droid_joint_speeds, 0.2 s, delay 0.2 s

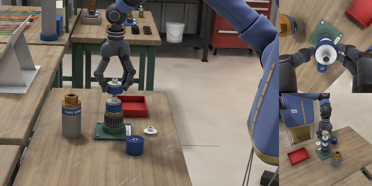R joints 131 7 -113 96 -68 38 -40, 711 120 191, 0 0 -100, -79 -61 0, 53, tips 0 -38 176, 15 37 178, -15 39 178. Torso joints 452. Camera 491 1727 750, 7 -94 -34, -99 -9 5

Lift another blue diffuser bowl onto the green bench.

[0.09, -0.11, 0.03, -0.19, -0.10, 0.17, -0.10, 0.75, 0.000, 0.000, 0.000, 0.000, 0.000, 0.000, 0.000, 0.000, 0.000, -0.001]
